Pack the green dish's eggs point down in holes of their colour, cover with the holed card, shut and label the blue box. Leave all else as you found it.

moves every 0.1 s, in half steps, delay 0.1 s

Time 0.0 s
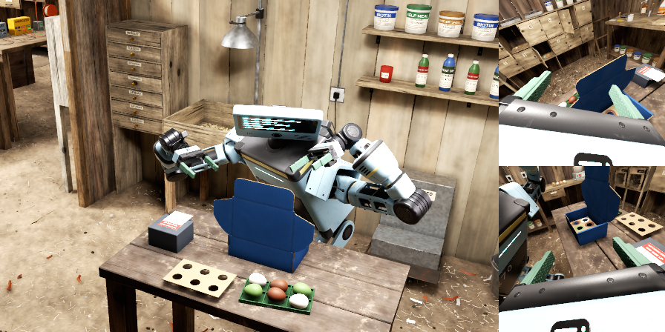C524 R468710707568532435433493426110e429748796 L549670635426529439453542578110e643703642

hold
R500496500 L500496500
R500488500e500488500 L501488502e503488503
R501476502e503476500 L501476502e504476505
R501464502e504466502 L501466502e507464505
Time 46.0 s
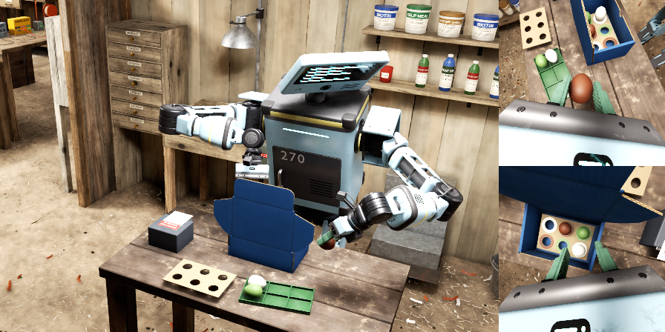C524 R507712656501592460400499495048e439658705 L569713600446576536576526560042e659689624

R397456499469466492500 L579450525468546488500
R397454499469466492500 L543474535466542487500
R399458499472468492500 L495508549461534488500
R407460498472470492500 L462530561457530489500
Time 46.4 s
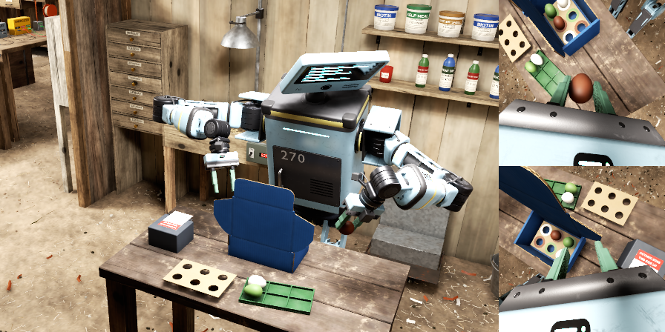C524 R485703656518580443404502471048e427662743 L581705607463589529592529527042e666682625

R425468498479476494500 L443542569454528489500
R450480500486484496500 L433548573453526491500
R477490498492492499500 L429550574453528491500
L430548575451528489500e405514468
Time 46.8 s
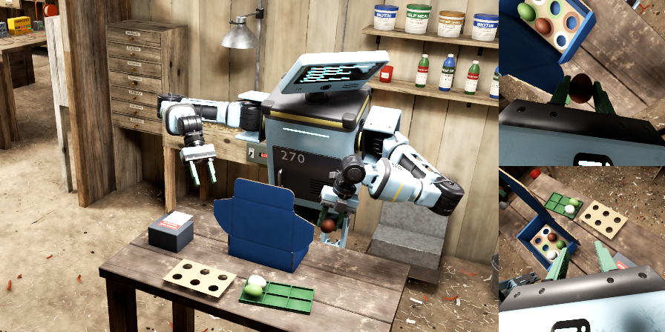C524 R471697656531571436410501457048e428665763 L569715622474597502597526497042e659684622

R500500500 L429544574450526490500
L429544574451526492500
L427542575451528492500e352514490
L435538569455524491500e353486497
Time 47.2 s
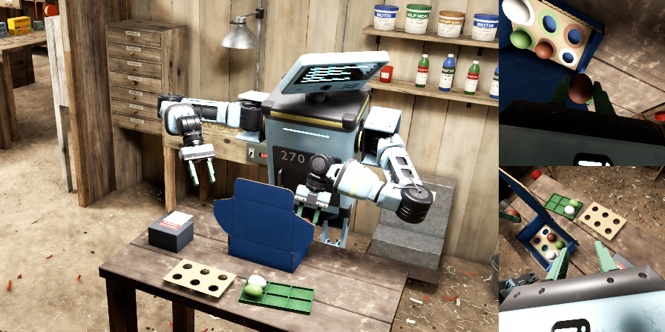C524 R471697656531570436410500457048e428665764 L553725638479594472595512471042e635688616

L451528550466518494500e381466502
L469516529479512497500e422468504
L489508512e466484503
L498500504
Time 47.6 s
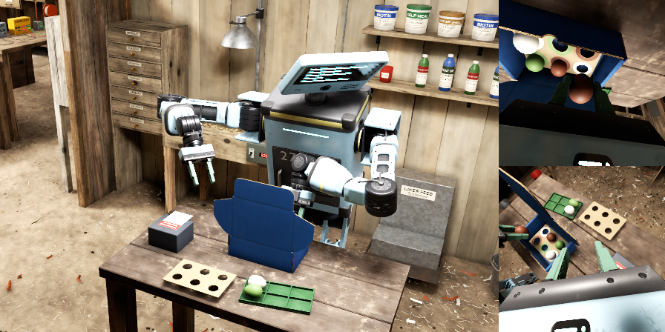C524 R471697656531571436410500457048e428666763 L544730648478586454591500458042e609683616

L501500502500500500500
L500502500
hold
hold
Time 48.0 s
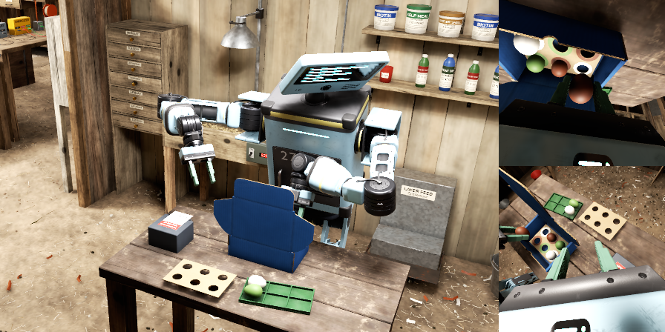C524 R471697656531570436410500457048e428665763 L544731648478586454591500458042e608683616

L501512502e500498500
L503526503e498496501
L503542503e496498501
L501554502e497512503
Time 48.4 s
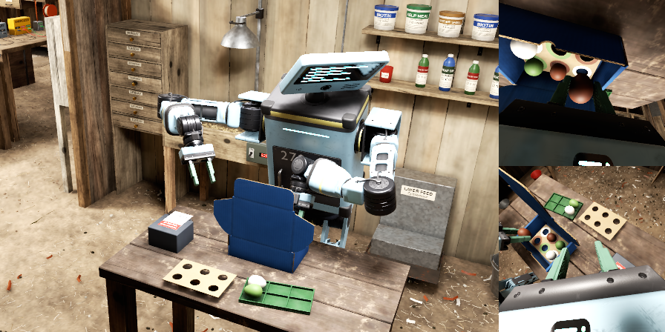C524 R471697656531570436410500457048e428665764 L544734648478586454591500458042e608682616

L501558502
L501552502
L501542502
L501530502
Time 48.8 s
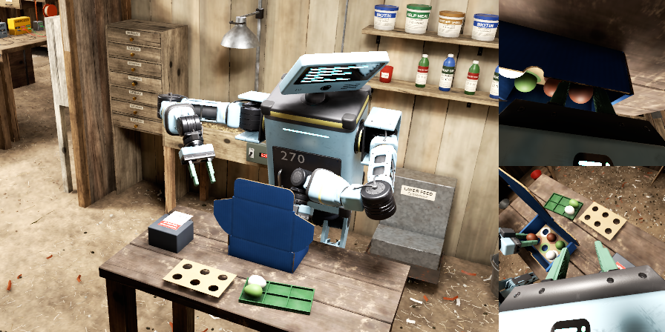C524 R471697656531571436410500457048e428665763 L544746648479586454591500458042e607686617

L501518502
L500510500500500500507
hold
L499504498
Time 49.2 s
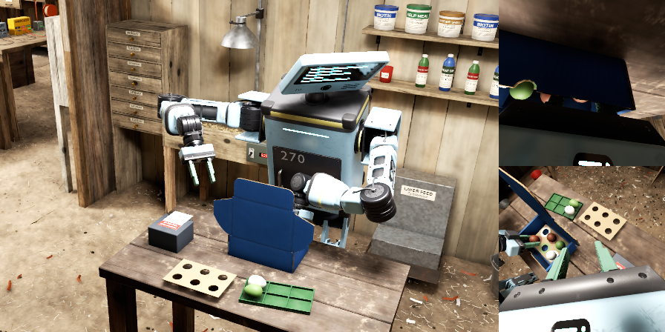C524 R471697656531570436410500457048e428665763 L544750648478586454591500458049e608689618

L500502500
hold
hold
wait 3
L500484500
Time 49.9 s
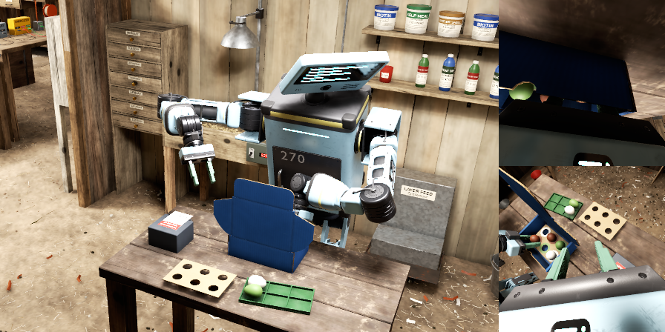C524 R471697656531570436410500457048e428665763 L544750648478586454591500458049e608689618

L500468500
L499448498
L503434497502498499504
L521426487512494498500
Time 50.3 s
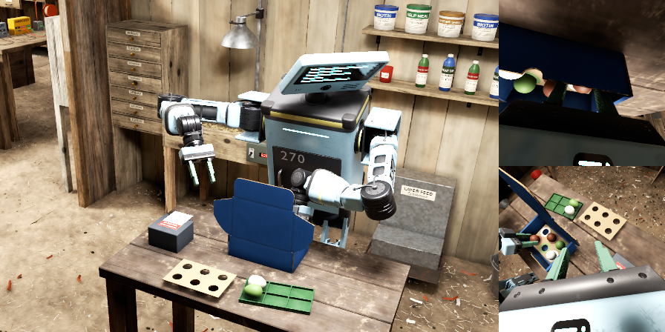C524 R471697656531570436410500457048e428665763 L544744648478586454591500458049e608686617

L543428476523488496500
L565432463537480494500
L582436454546474492500
L590438452550470491500
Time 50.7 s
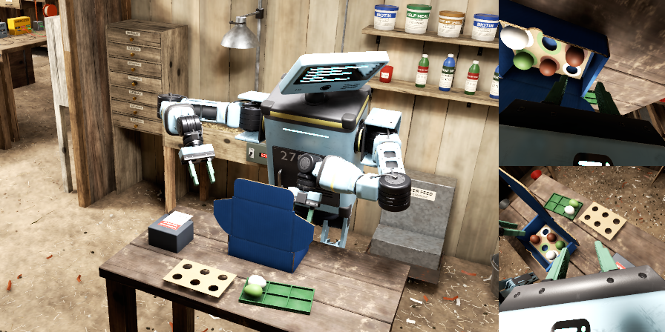C524 R471697656531570436410500457048e428665764 L553728644484593467594504466053e622676614

L591438449553470491500
L578446444550470494500
L561462435546468498500
L531492416539464506500
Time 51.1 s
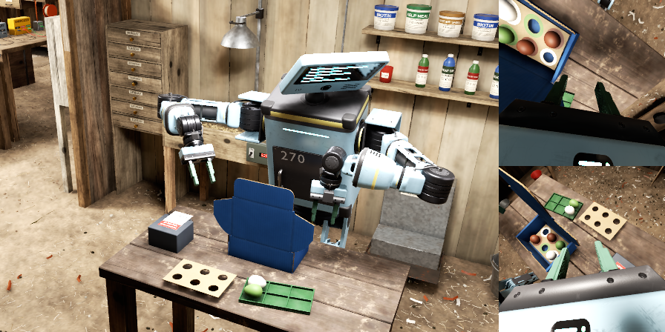C524 R471697656531570436410500457048e428665764 L571715632492600501599508490053e650671617

L505518398534460513500
L487532393530458514500
L473536397529456515500
L440540420531452518500
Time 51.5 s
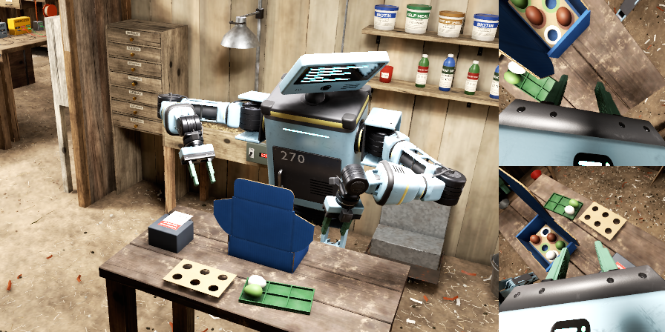C524 R471697656531571436410500457048e428665764 L574716612481595524597514521053e658675620

L410542440531448521500
L389542456531446521500e440540488
L380542463532444522500e435542492
L374544466532444522500e434548496
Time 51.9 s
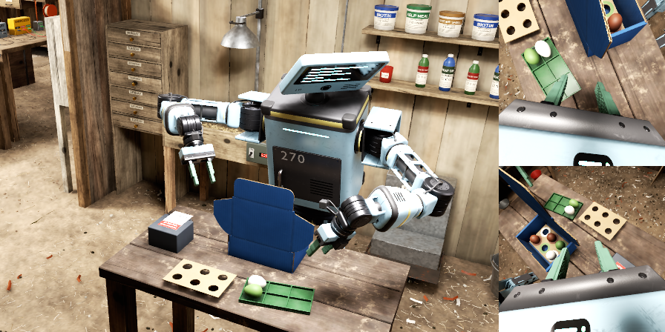C524 R471697656531571436410500457048e428665763 L558724597456583534579517559053e648683618

L372544464532444522500
L375544464532444522500
L381536465529446522500
L404530474524456519500
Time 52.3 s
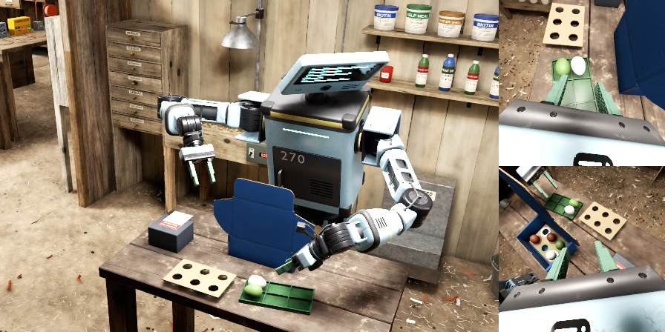C524 R471697656531571436410500457048e428665763 L532733589430566529546509588053e633694618

L432522482517470514500
L464512491508484506500
L484504500
hold
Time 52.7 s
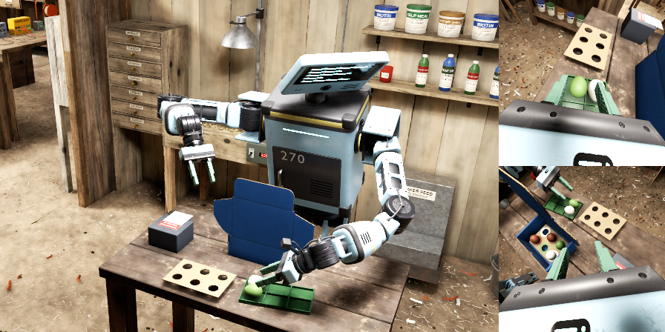C524 R471697656531571436410500457048e428665763 L518738584419555520523500597053e623700620

hold
hold
hold
L519500492500500500497
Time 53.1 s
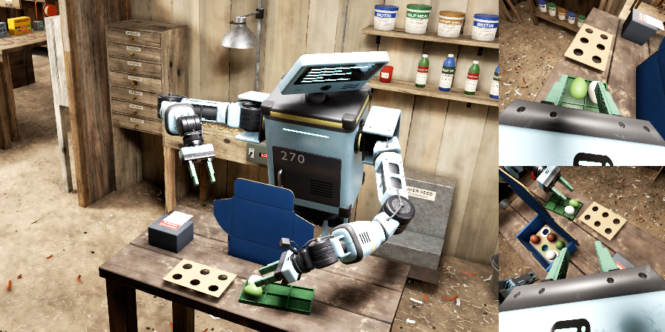C524 R471697656531570436410500457048e428665763 L517738584419555519523500597053e623700620

L542500478
L561502464
L563508460
L535520470
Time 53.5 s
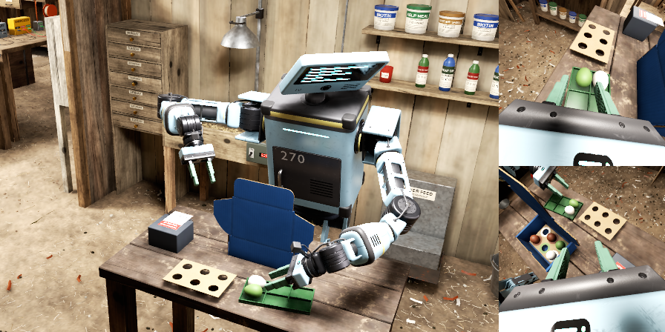C524 R471697656531570436410500457048e428665763 L527739579418555519523500597050e627700620

L499526483
L482526491500502500500
L488520492
L492512488
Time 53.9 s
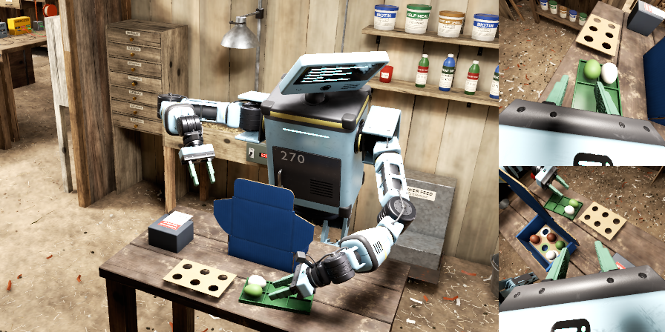C524 R471697656531571436410500457048e428665763 L527744575419554520524500597050e624702620

L495506485
L498506491
L499508498
L500512503
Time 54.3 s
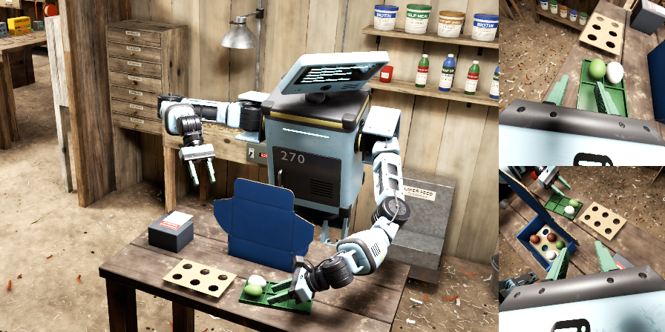C524 R471697656531570436410500457048e428665763 L527746573419554520524500597050e620702621

L501514504
L501518504
L501516502
L500512500
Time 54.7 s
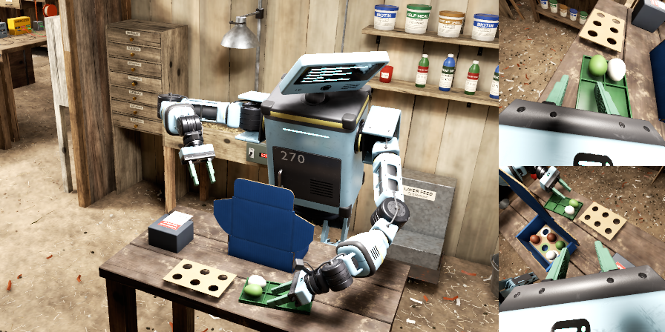C524 R471697656531570436410500457048e428665763 L527749574419554520524500597050e620703621

L500506500
hold
L500502500500500500497
hold
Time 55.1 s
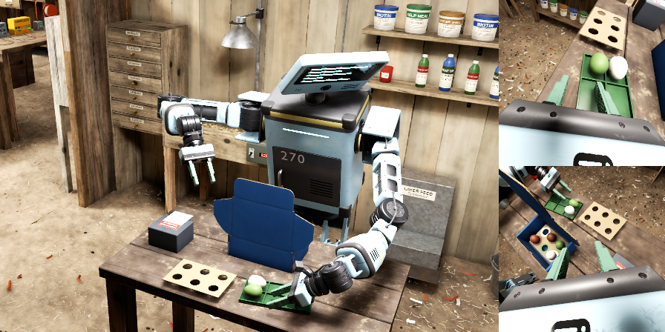C524 R471697656531570436410500457048e428665763 L527750574419554520524500597050e619704622

L498502501500500500497
hold
L500502500500500500497
hold
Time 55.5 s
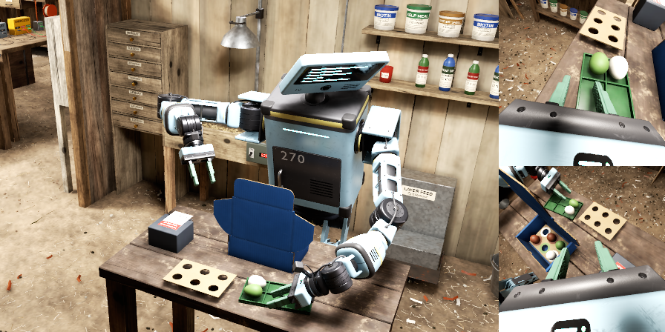C524 R471697656531570436410500457048e428665763 L527750574419554520524500597041e619704622

L500500500500500500497
hold
L500500500500500500497
hold
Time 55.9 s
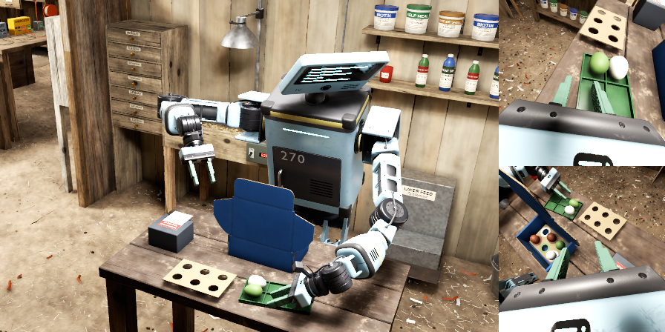C524 R471697656531570436410500457048e428665763 L527750574419554520524500597035e619704622

L500500500500500500497
hold
L500500500500500500497
hold
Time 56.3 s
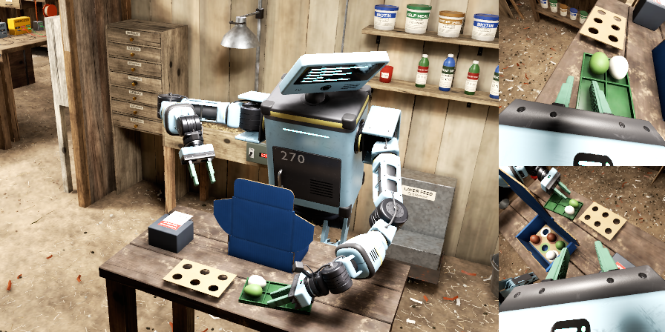C524 R471697656531570436410500457048e428665763 L527750574419554520524500597029e619704622

L500500500500500500497
hold
L500500500500500500497
hold
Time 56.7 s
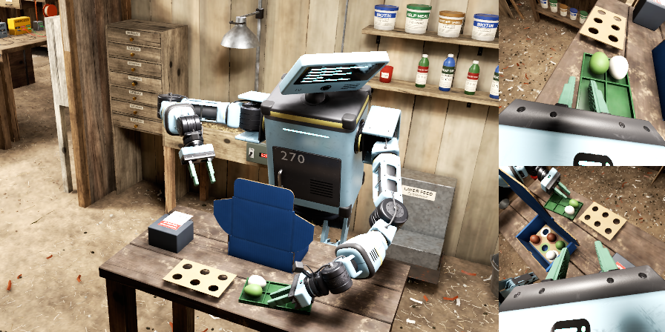C524 R471697656531570436410500457048e428665763 L527750574419554520524500597023e619704622

L500500500500500500497
hold
L500500500500500500497
hold
